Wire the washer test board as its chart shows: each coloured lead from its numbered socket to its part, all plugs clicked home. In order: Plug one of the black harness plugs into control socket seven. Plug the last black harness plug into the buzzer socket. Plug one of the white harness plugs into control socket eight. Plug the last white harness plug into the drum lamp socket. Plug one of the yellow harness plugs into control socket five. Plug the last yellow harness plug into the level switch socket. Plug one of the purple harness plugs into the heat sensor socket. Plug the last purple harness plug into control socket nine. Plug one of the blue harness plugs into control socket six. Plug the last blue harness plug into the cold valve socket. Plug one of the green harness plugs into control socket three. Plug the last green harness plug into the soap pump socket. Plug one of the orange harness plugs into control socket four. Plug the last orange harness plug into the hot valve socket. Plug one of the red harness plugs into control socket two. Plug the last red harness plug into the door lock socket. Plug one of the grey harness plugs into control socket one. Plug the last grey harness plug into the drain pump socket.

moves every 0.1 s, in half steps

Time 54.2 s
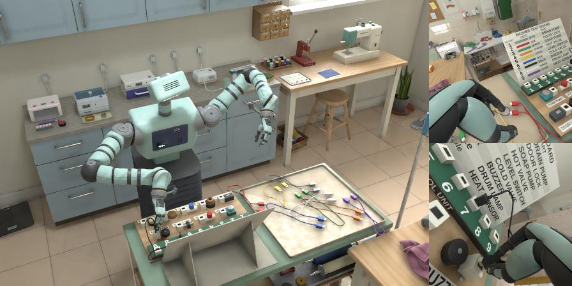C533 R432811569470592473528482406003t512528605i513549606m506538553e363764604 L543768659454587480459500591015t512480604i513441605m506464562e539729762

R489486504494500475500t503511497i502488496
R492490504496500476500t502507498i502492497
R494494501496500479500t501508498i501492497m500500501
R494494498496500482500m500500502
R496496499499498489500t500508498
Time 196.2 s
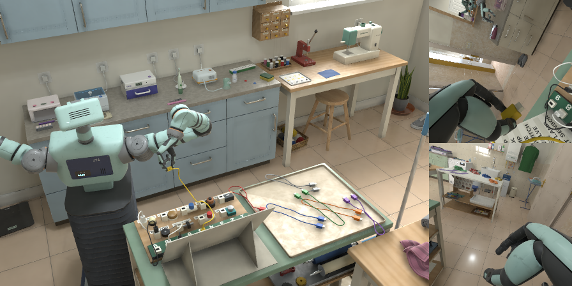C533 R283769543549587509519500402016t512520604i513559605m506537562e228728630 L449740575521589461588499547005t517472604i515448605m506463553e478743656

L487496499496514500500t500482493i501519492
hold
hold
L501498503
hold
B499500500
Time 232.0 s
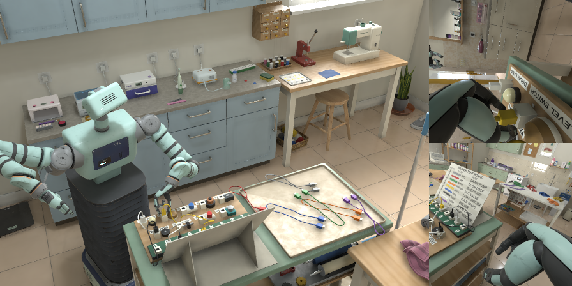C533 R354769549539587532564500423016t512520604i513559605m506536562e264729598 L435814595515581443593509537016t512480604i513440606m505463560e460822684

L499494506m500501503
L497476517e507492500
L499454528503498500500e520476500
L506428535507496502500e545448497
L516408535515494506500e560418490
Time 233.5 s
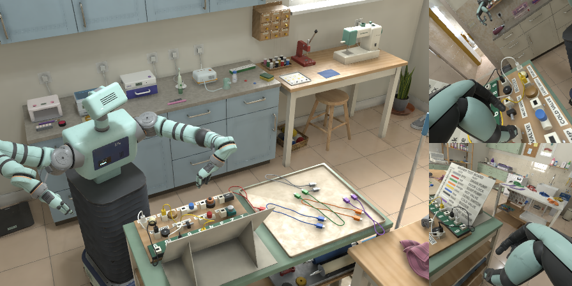C533 R355769549538587532564500423016t512520604i513559605m506536562e264728598 L480786604486598513574502568016t513480604i513440606m505464562e479771675

L522500503510496503500
L505500504
L500498503
hold
L498498501500500500500
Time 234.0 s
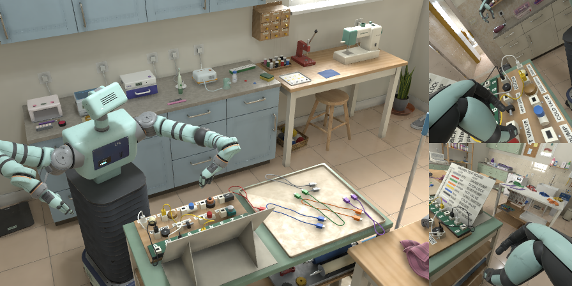C533 R355769549539587532564500423016t512520604i513559605m506536562e264728598 L482786604485598515573501568016t513480604i513440606m505464562e478768673

B501503500
B503508499
B504513497
B506519496
B508524495
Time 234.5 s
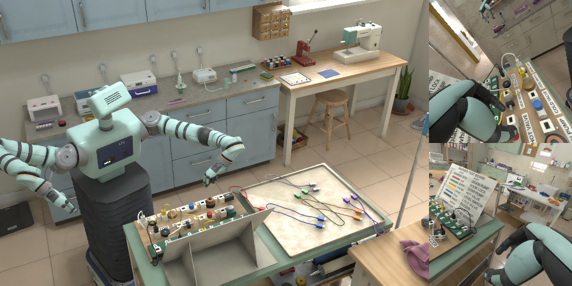C533 R360769552539586532564500423016t512520604i513559605m506536562e269728601 L488786606485598515574501568016t513480604i513440606m505464562e483768674

B510529493
B512534492
B513539492
B514544491
B516548489
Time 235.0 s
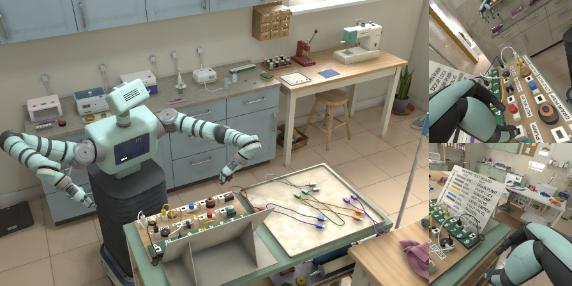C533 R374769558540586531561500421016t512520604i513559605m506536562e286728611 L503786609486598516576500565016t513480604i513440606m505464562e502768678

B518552489
B519555488
B520558487
B520561487
B521563486
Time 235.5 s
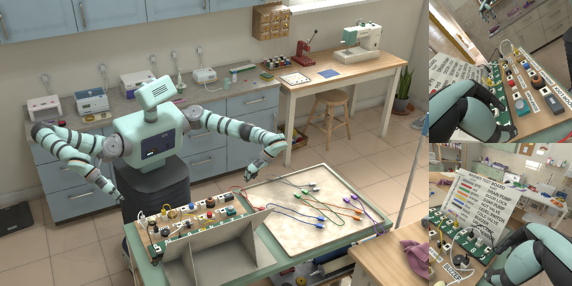C533 R402769570541586529557500418016t512520604i513559605m506536562e313728626 L534786613487598516579501561016t513480604i513440606m505464562e532768682

B523565485
B523567485
B523568486
B523569486
B524569485
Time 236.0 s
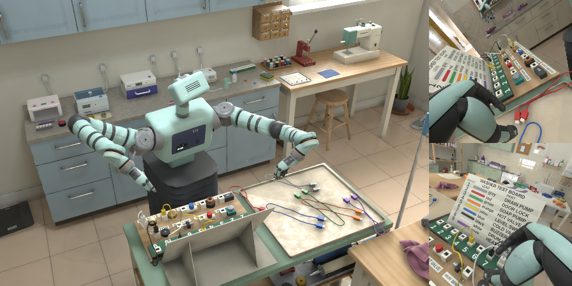C533 R429769580543587526553500415016t512520604i513559605m506536562e346728641 L563786616487598517582501557016t513480604i513440606m505464562e569768685

B524568485
B523568485
B522567485
B522565486
B522563486
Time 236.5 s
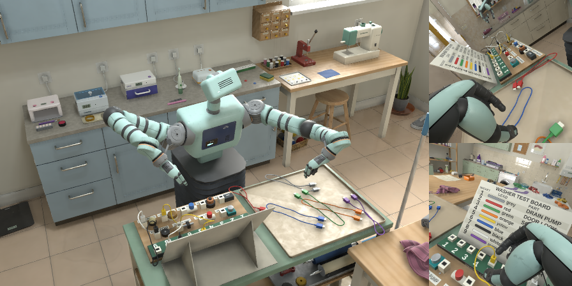C533 R463769590544587524547500412016t512520604i513559605m506536562e381728655 L599786618488598518585501552016t513480604i513440606m505464562e605768686

B521560487
B520557487
B518554488
B517551489
L496496505 B516547490
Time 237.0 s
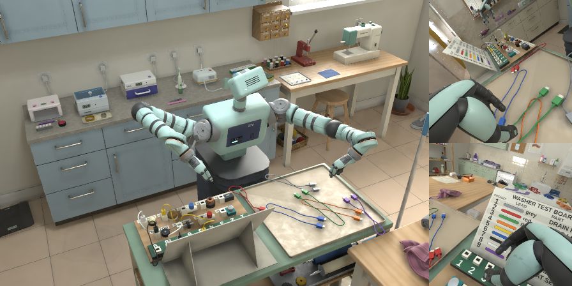C533 R489769596545587521543500410016t512520604i513559605m506536562e410728665 L626786618489598518588501548016t513480604i513440606m505464562e636768685

B514542491
B513538492
B511533492
B509528493
B508523495
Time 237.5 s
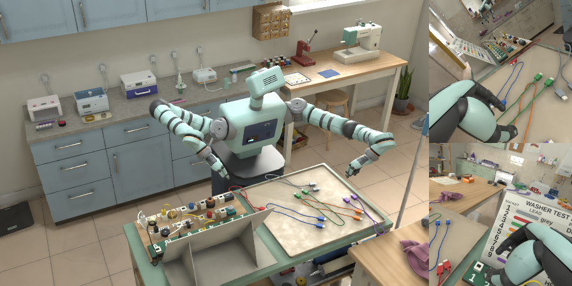C533 R505769599546587520541500409016t512520604i513559605m506537562e429728671 L642786617490598519589501545016t513480604i513440606m505464562e656768684

B506518497
B504512498
B502507498
hold
hold
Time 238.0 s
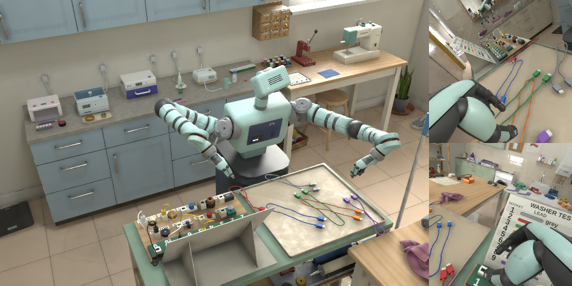C533 R508769600546587520540500408016t512520604i513559605m506536562e435728673 L646786617490598519589501545016t513480604i513440606m505464562e662768684

hold
hold
hold
L504518505
L502542507498500499500
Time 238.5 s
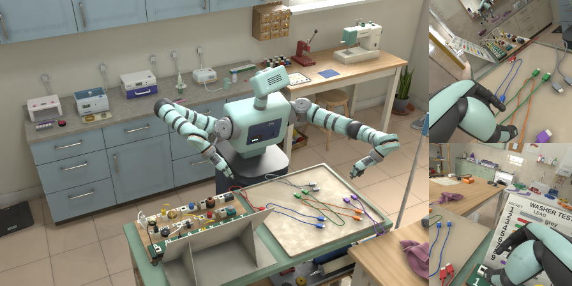C533 R508769600546587520540500408016t512520604i513559605m506536562e435728672 L646789617490598518589501545016t513480604i513440606m505464562e662770684

L503564510498498496500
L504576511
L503580512498500499500
L499578512
L498562509
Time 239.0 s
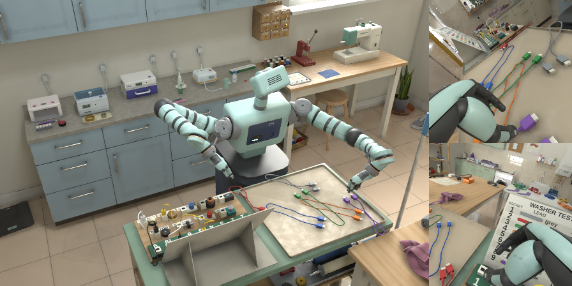C533 R508769600546587520540500408016t512520604i513559605m506536562e435728672 L646810619492598517589499545016t513480604i513440606m505464562e664783689

L498544506
L498522506
L499506504
hold
hold
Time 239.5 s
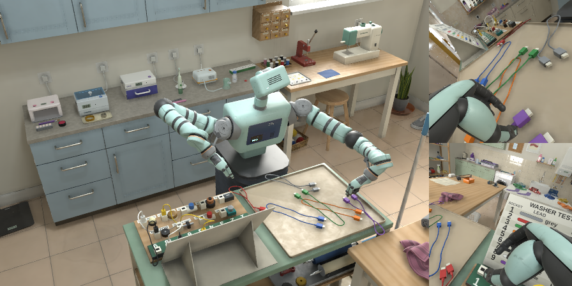C533 R508769600546587520540500408016t512520604i513559605m506536562e435728673 L646815619492598517589499545016t513480604i513440606m505464562e664787690

L496508502
L490520503500498500500
L489526502
L490526503
L492524504
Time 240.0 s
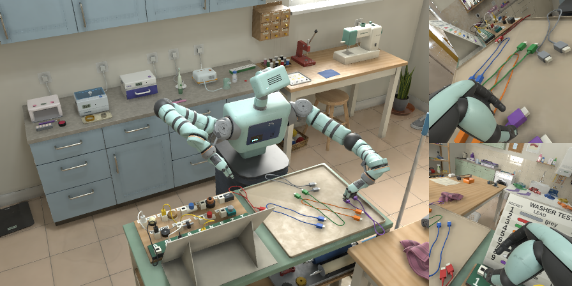C533 R508769600546587520540500408016t512520604i513559605m506536562e435728672 L644821619492598517589499546016t513480604i513440606m505464562e663791691

L495524506
L498518506
L499512504
L499504504
hold
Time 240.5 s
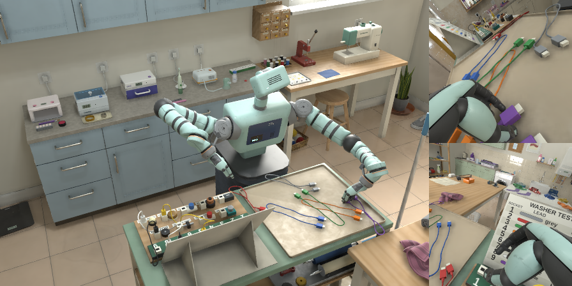C533 R508769600546587520540500408016t512520604i513559605m506537562e435728672 L643826620492598517589499546015t513480604i513441606m505464562e663794692

Li499500499
Lt500497500i499504499
Lt500495500i500506500
Li500504500
Lt500496500i500505500
Lt500496500i500505500
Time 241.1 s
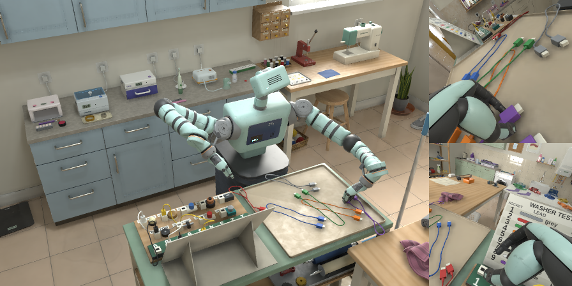C533 R508769600546587520540500408016t512520604i513559605m506536562e435728672 L643826620492598517589499546008t513476604i513446605m505464562e663794692

Lt500496500i501505500
Lt500498499i500503499
Lt500493498i501507498m500500499
Lt501489496i502511496m500500497
Lt501488496i502511496
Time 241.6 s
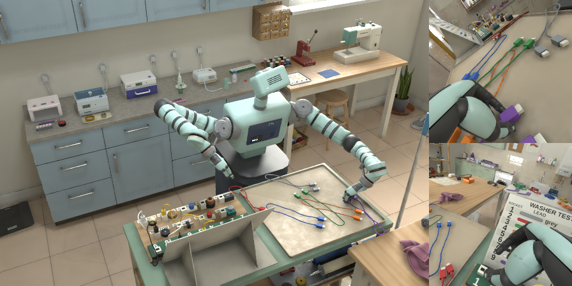C533 R508769600546587520540500408016t512520604i513559605m506536562e435728672 L643826620492598517589499546006t513474604i513448605m505463561e663794692

Lt501487497i502512496m500500497
L500492503m500500497
L500486503
L500478503m500500497
L500470503
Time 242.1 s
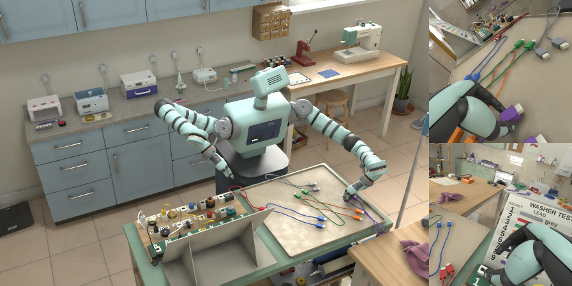C533 R508769600546587520540500408016t512520604i513559605m506536562e435728672 L644823620492598517589499546005t513474605i513448605m505463557e663793692

L499466502
L499468502m500500498
L500480503
hold
Lt502488496m500499499
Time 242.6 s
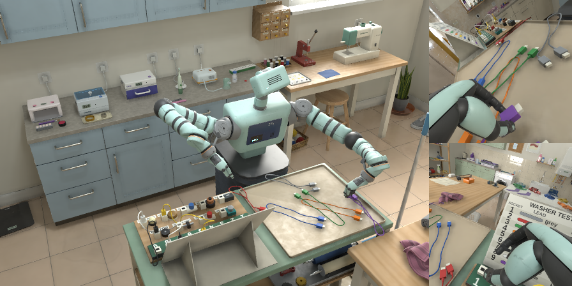C533 R508769600546587520540500408016t512520604i513559605m506536562e435728672 L644818620492598517589499546005t513474605i513448605m506463554e664790692

hold
hold
hold
L500470503494498498500t502483494i503518494
L504442501486494495500t502481493i503520492
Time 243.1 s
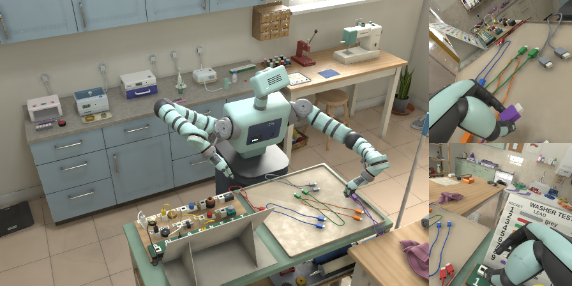C533 R508769600546587520540500408016t512520604i513559605m506536562e435728672 L644817620492598517589499546006t513473604i513448605m506462553e665789692

L507416500480492490500t502480492i503521491
L507396500477492488500m500500499
L507384500474490485500
L507380500474490485500e510454503
L506378502475490484500
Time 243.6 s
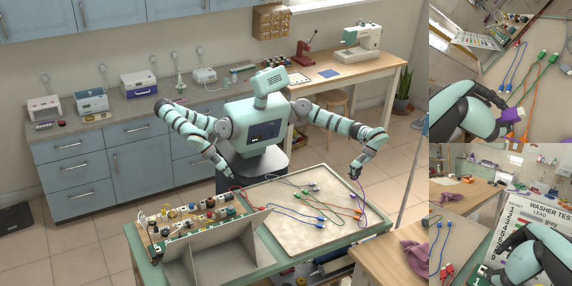C533 R508769600546587520540500408016t512520604i513559605m506536562e435728672 L646788619504600493584500554004t510472604i519449606m506462552e670778696

L505378504475488484500t507481493i498521491
L504378505475488484500
L500378507478488483500
L497378510479486484500t506480493i503521492
L496378512479484484500
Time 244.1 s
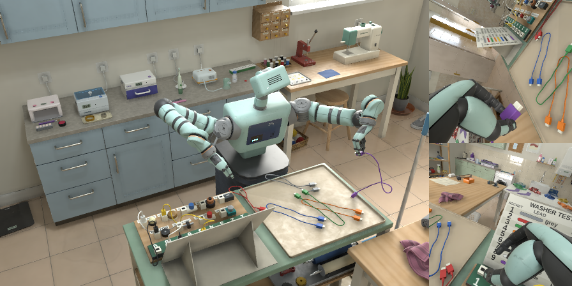C533 R508769600546587520540500408016t512520604i513559605m506536562e435728672 L647754619522594473577500564005t516473604i513449606m506462552e670760696

L490380513480484483500
L486380515480484483500t499481492e479434492
L480380520482486484500e472434487
L473382522485488484500
L462386524486490485500
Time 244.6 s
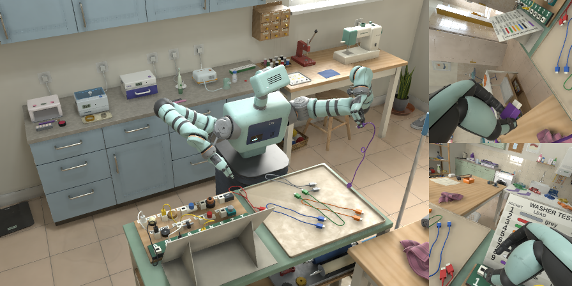C533 R508769600546587520540500408016t512520604i513559605m506536562e435728672 L643721623541583463567500574005t517472604i513448606m506462552e664739694

L452392527487492488500
L438400529488498489500t498481493i504521491
L424412531492504491500
L412426534495510494500
L402440536497514498500
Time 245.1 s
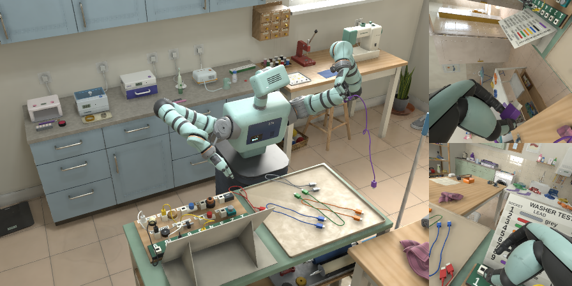C533 R508769600546587520540500408016t512520604i513559605m506536562e435728672 L627697629548576457566500575005t516473604i513449606m506462552e650720694

L395456539498516499500
L393470539500518500500
L391480541502518504500
L392490544504518505500t498480493e453476492
L391500545505516506500e454482491
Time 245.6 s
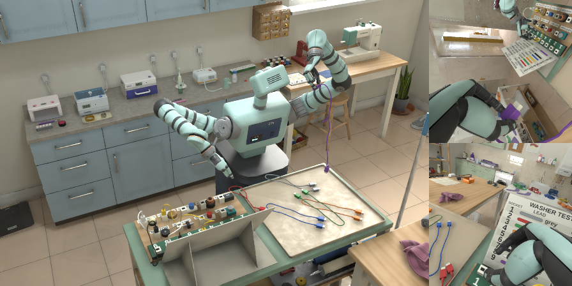C533 R508769600546587520540500408016t512520604i513559605m506536562e435728672 L594688640540577450578500562005t515473604i513449606m506462552e637709694

L390512542508514506500
L392528536508512506500
L400546527508512506500
L412566511510512507500
L425580493510512507500
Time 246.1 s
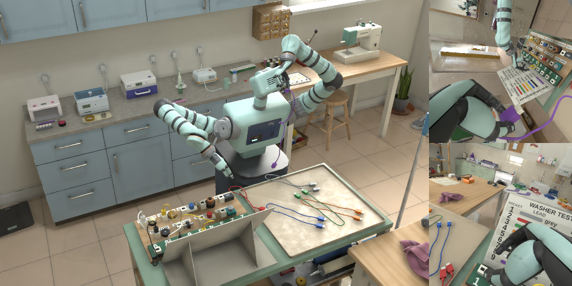C533 R508769600546587520540500408016t512520604i513559605m506536562e435729672 L565699647531582452585499553005t512474605i513449606m506462552e627708689

L440586483510512507500
L454584478508510506500t503479492e494550445
L466568482506506505500e493548452
L477548488504504505500e494534468
L489524494
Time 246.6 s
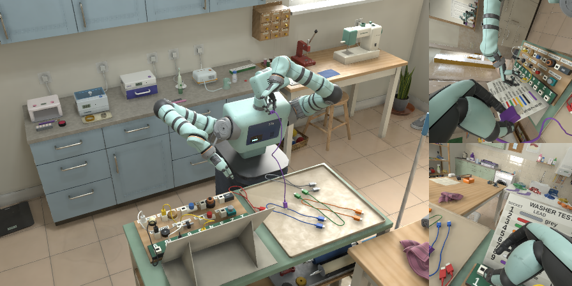C533 R508769600546587520540500408016t512520604i513559605m506536562e435728672 L552720642523586455588500547005t512473604i513449606m506462552e625718678

L497506500500502500500
hold
hold
Lt504480492
hold
